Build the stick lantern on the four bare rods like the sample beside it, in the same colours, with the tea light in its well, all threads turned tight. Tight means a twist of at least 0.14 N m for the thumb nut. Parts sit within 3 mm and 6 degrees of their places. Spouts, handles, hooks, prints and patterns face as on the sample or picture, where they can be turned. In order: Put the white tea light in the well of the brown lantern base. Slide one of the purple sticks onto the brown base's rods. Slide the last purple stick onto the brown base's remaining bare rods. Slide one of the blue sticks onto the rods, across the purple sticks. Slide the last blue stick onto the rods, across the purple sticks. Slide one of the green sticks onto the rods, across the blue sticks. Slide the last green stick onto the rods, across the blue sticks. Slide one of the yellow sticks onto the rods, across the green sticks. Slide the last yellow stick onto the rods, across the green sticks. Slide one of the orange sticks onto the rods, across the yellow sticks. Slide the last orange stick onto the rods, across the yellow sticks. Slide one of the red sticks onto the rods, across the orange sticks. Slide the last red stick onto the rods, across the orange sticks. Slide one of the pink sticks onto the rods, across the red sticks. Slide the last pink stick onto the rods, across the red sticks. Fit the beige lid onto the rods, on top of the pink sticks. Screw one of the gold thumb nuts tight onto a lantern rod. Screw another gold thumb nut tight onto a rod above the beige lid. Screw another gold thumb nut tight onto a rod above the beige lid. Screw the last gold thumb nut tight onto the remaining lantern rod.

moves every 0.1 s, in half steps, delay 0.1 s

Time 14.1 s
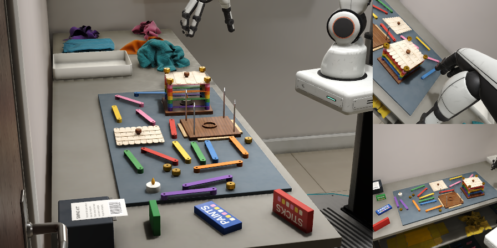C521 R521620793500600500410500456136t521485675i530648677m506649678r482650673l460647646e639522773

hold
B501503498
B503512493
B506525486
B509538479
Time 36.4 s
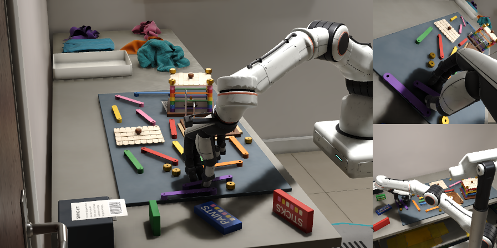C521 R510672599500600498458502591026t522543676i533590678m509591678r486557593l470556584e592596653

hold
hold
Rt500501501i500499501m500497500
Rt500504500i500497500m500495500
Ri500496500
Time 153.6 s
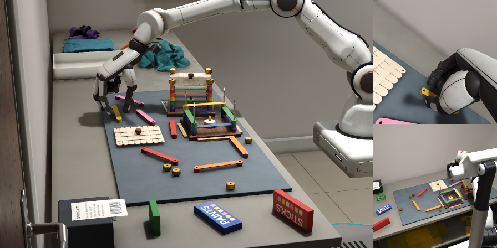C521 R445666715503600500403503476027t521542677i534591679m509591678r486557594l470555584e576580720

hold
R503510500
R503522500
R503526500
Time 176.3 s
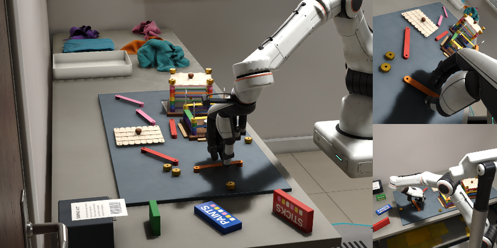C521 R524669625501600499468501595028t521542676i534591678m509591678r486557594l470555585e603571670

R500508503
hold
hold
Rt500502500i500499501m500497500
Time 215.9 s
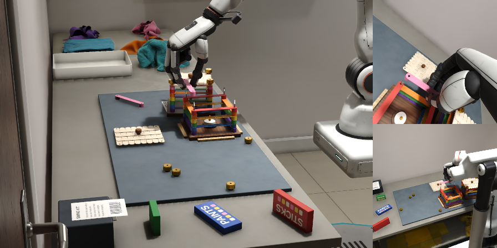C521 R500638695500600501403500477012t522549676i533583678m509583678r486560579l469560572e633551713

hold
R502498501
hold
Rt499509498r499501500
hold
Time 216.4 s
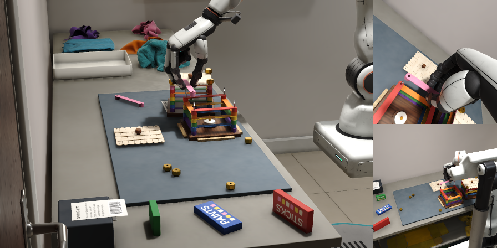C521 R500638695500600501403501477012t522549676i533583678m509583678r486560579l469560572e632551713

R502498501
hold
hold
R509510501500504497500t501510497i500496499
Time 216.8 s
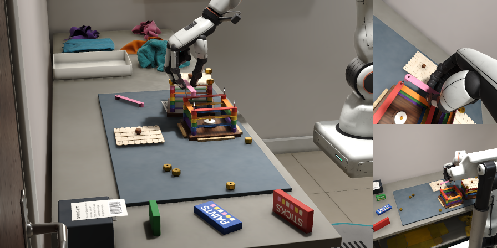C521 R500638695500600501403501477012t520549677i533583678m509583678r485561579l469560572e632551713

R514520501502506494500
R510520497
R501510498
R497506500
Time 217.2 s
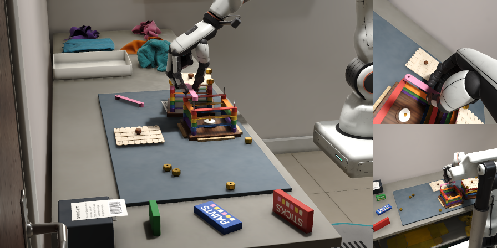C521 R502641695503600502402503480012t521549677i534583678m509583678r485561579l469560572e632551713

R497506500
R498506499
R498506499
R500506500
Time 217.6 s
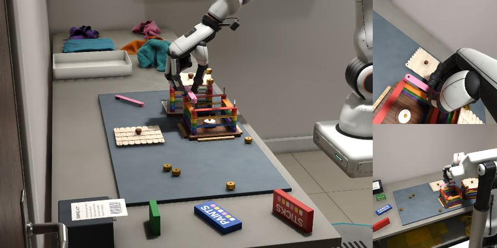C521 R501643695503600502402504479012t521549677i534583678m509583678r485561579l469560572e631551713

R502508501
hold
hold
hold
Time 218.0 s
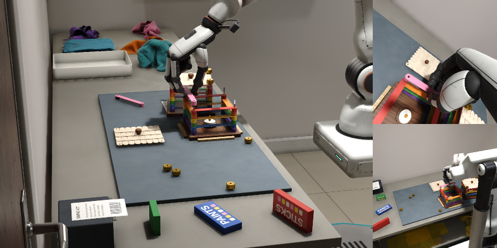C521 R501644695503600502402504479012t521549677i534583678m509583678r485561579l469560572e630551713

R502514501
R502526501
R502520501
hold
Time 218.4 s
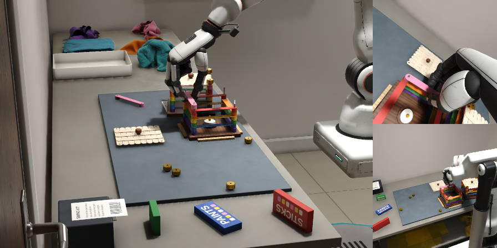C521 R501648695503600502402504479012t521549677i534583678m509583678r485561579l469560572e629551713

R502498501t502510497
hold
Rt501507498i499497499m500496498
Rt500502500i500499500m500499500
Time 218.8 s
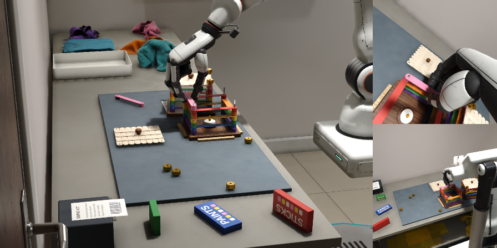C521 R501648695503600502402503479012t521549677i534583678m509583678r485561579l469560572e629551713

R502500501t499500500i500501500m500501500
R502502501t499499500m500502500
Rt500498500i500502500m500502500
R500502500t500498500i500503500m500502500
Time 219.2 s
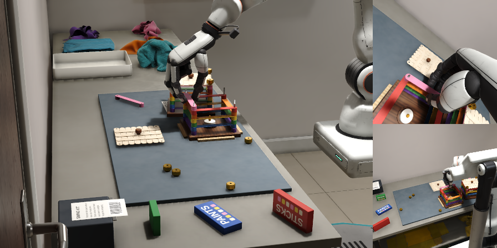C521 R501649695503600502402503479016t521547677i534584678m509584678r485561579l469560572e629551713

R500500500t500495500i500506500m500506500r500499502l500499502
R502494501i500506500m500506500r501496505
R502486501r500497508l501497507
R499472504r500499506l502496506
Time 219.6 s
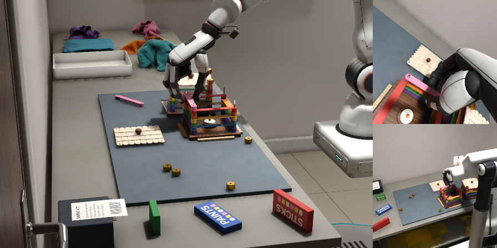C521 R501648695503600502402503479026t521543677i534590678m509590678r486558583l468559574e629551713

R495460511498496499500r500500504l501498507
R478458531500490500500r500500503l501499505
R461466553500484500500t501500500r500500503l500501504
R445476572497478500500r500500503l501500503
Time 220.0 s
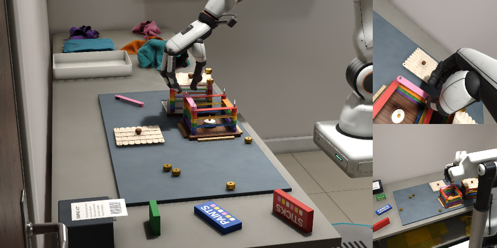C521 R498641699503600502403503475028t521542677i534591678m509591678r486557589l470555582e629551713

R435484586497474500500r500500503
R429490594499470502500r500500503
R427496597499468502500
R428518596499470502500
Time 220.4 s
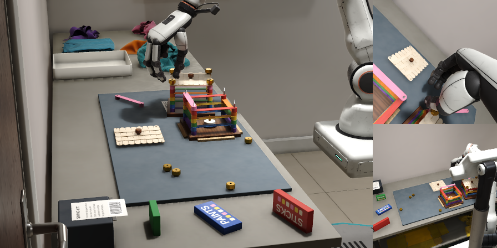C521 R484637718503600502411503455028t521542677i534591678m509591678r486557593l470555584e613555718

R432546589499472502500
R437568583499474502500
R442580579500476503500
R447582573500478503500
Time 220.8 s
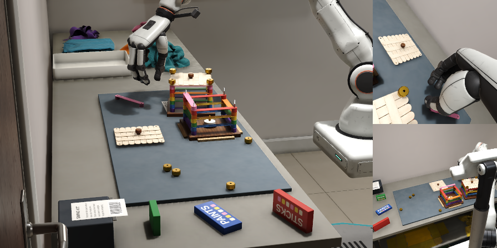C521 R469648737502600501422502437028t521542677i534591678m509591678r486557593l470556584e591568729

R451578568500480503500
R461566553500484503500
R474552536502490501500
R488526516502494501500
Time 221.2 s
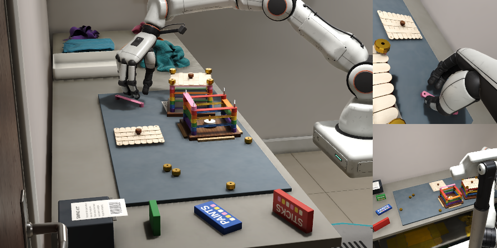C521 R460664750502600501432502427028t521542677i534591678m509591678r486557593l470556584e575587740

hold
hold
hold
hold
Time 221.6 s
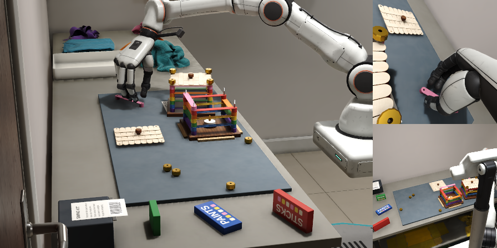C521 R459666752501600502433502425028t521542677i534591678m509591678r486557593l470556584e572591742

R501498498
hold
R501498496
hold
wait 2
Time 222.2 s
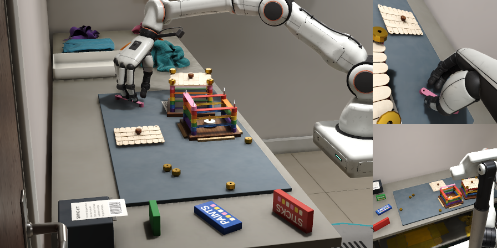C521 R458667751501600502433502426028t521542677i534591678m509591678r486557593l470556584e572591741

R503508500
R503520500
R503524500
R503518500
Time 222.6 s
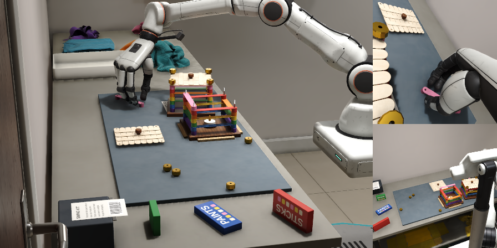C521 R459670751501600502433502426028t521542677i534591678m509591678r486557593l470556584e572591741

R502508501
hold
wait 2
Rt500506500i500494500m500494500
hold
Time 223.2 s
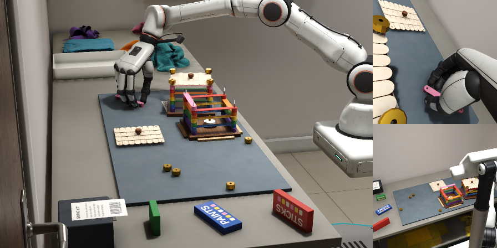C521 R458671751501600502433502426028t521542677i534591678m509591678r486557593l470556584e572592741

Rt500506500i500494500m500494500
Rt500505500i499493500m500494500
Rt500505500i499493500m500494500
R503500500t500500499i500492499m500498499
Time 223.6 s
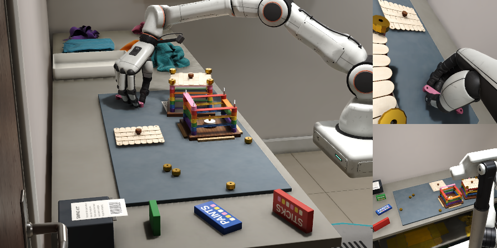C521 R458671751501600502433502426015t522549677i534585679m509584679r486557593l470556584e572592741

Rt500505498i500497498m499498498
Rt501510497i499497498m499497498r500500497l500500497
Rt501514496i499498498m499495498r500500496l501500496
Ri499496499m500495498r500500496
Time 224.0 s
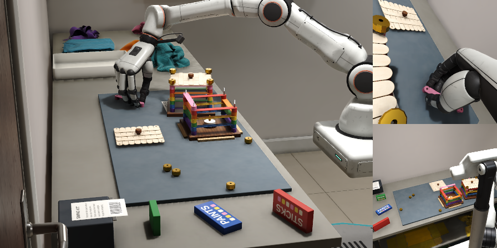C521 R459672751501600502433502426013t521548677i534582678m509583678r486557593l470556584e572592741

R501496498r500500496l501501496
R501494498t501511497r500500496
R501488498r500501496l501501497
R503482500i499494498r500501496l500501497
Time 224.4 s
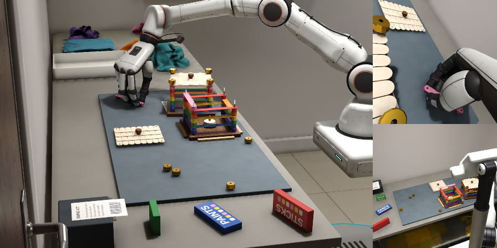C521 R459671751501600502433502426012t521550676i534583679m509583678r486557587l470556579e572592741

R503482500
Rr499501496l500501497
hold
Rr499501497l500501497
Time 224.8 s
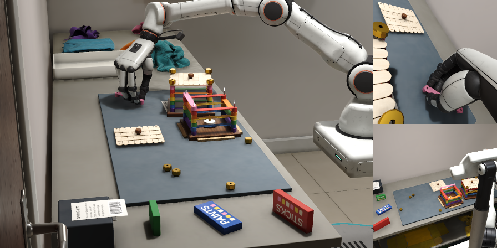C521 R459669751501600502433502426012t521550677i534583678m509583678r486558583l470558575e572591741

hold
R506490495r500502498l500501498
R513474489500502500500
R526448477500506500500
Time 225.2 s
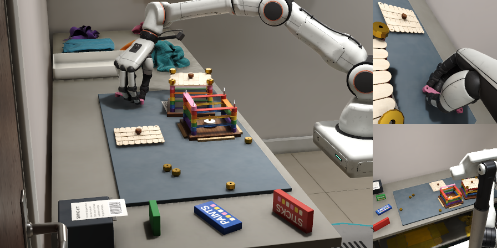C521 R459668751501600502433502426012t521550677i534583678m509583678r486559580l469559573e572591741

R544426463500512500500
R560408452500514503500
R567402445502514501500
R572406441500516500500
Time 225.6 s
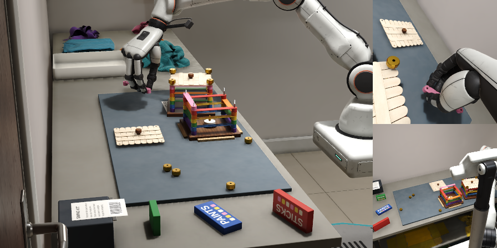C521 R467654744500600501428501431012t521550677i534583678m509583678r486560580l469559572e584575735

R575420438498518499500
R582440431500518497500
R593462424501520498500
R598484420500522500500
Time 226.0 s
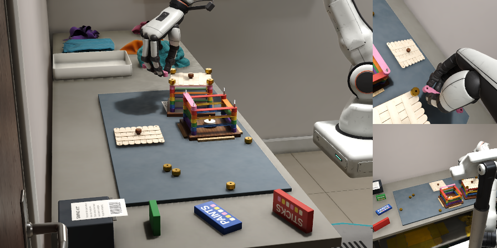C521 R483637730500600501419501441012t521550677i534583678m509583678r486560580l469559572e605559724

R600496417498524499500
R600500417500524497500
R599502419501522498500
R598504420500522500500
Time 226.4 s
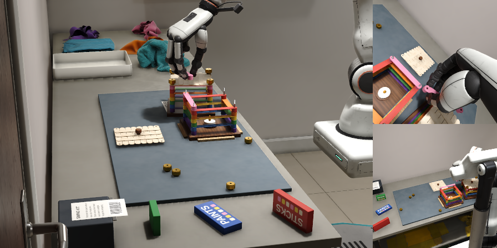C521 R504636713499600502410500457012t521550677i534583678m509583678r486560580l469559572e632551715

R595504423498520499500
R588504430498520499500
R578504438500518497500
R559504449500514497500
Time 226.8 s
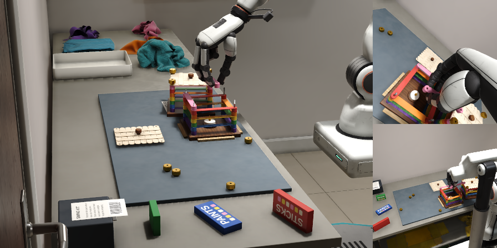C521 R524636696498600502404499472012t521550677i534583678m509583678r486560580l469559572e656552714

R540504465500510497500
R521502481
R508500493497502498500
hold
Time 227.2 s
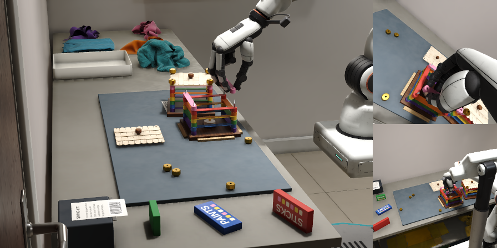C521 R533637688499600502402499480012t521550677i534583678m509583678r486560580l469559572e665554718

hold
hold
hold
R500500503
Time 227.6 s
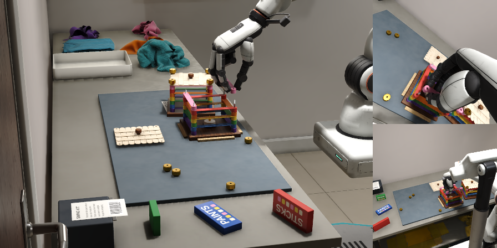C521 R533637687499600501402500480012t521550677i534583678m509583678r486560580l469559572e665554718

R500502503
hold
hold
hold
R510510500
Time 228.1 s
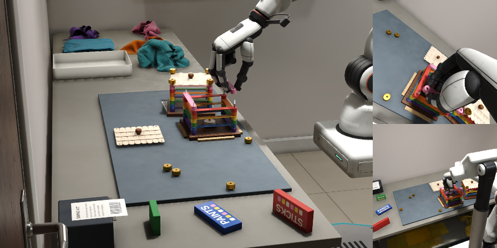C521 R533638687499600501402500480012t521550677i534583678m509583678r486560580l469559572e665554718

R517520500499498502500
R510518500
R500512500
R496508499
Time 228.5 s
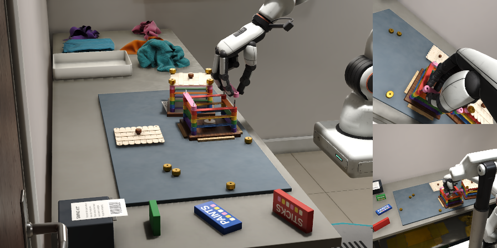C521 R535641687499600501402499479012t521550677i534583678m509583678r486560580l469559572e667554718

R497508500
R497506500
R497506500
R500508500t502511497i498494498r500501499
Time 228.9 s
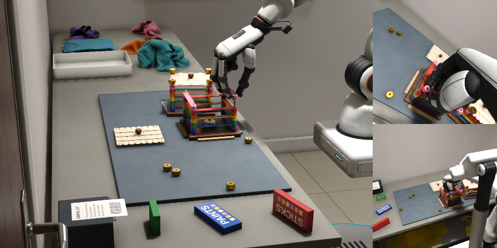C521 R535642687499600501402499479012t521550677i534583678m509583678r486560580l469559572e665554718

R502508501
hold
hold
hold
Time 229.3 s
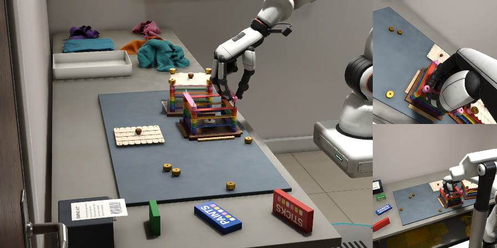C521 R535644687499600501402499479012t522550677i533583678m509583678r486561579l469559572e665554718

R500514500
R500526500
R499522502
hold
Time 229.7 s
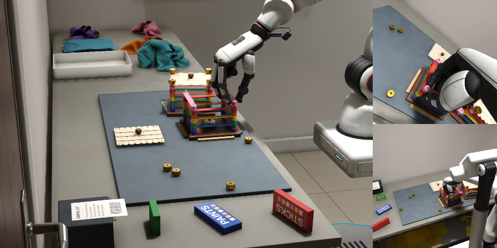C521 R534647687499600501402499479012t522550677i533583678m509583678r486561579l469559572e664553718

hold
hold
R502500501t501505499i500497499m500497499
R502502501t500499500i500499500m500499500
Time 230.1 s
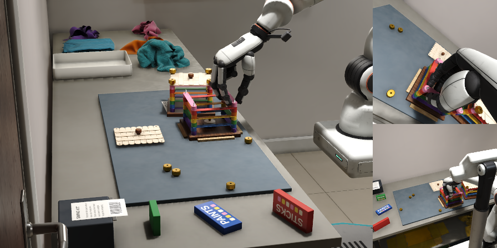C521 R534648687499600501402499479012t522550677i533583678m509583678r486561579l469559572e664553718

Ri500501500m500501500
R500502500t500499500i500502500m500502500
Rt500499500i500503500m500503500
Rt500498500i500503500m500503500
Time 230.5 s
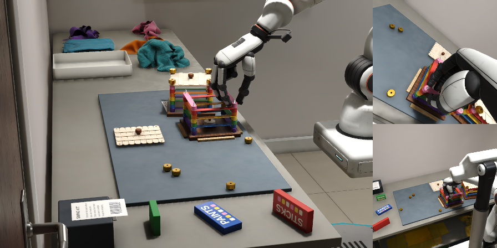C521 R534648687499600501402499479016t522547677i534584678m509585678r486561579l469559572e664553718

R499494502t500492500i500508500m500508500r500498505l501498505
R499488502t500493500l500498504
R497480500r500498510l501497508
R488472499r500498507l500499505
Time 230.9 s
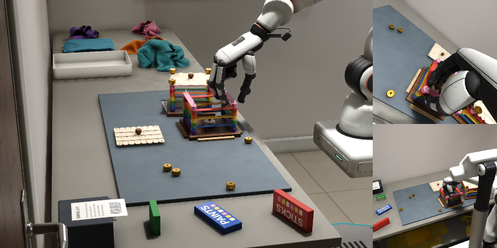C521 R534647687499600501402499479030t521541677i534592678m509592678r486559584l469557576e664553718

R464466496r500500505
R434464492500502500500r500500503l501500502
R407476489r500500503l501500502
R386490486l501500502
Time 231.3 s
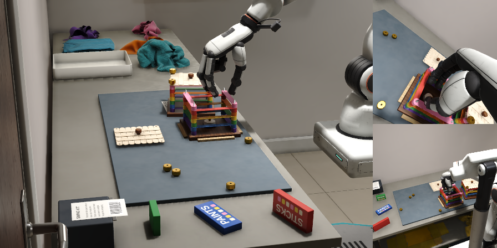C521 R524640686499600501402499480032t521540677i534593678m509593678r486558591l469556581e658552716

R379502486r500499502l500500503
R379510486499502502500
R383524487r500500501
R389538486
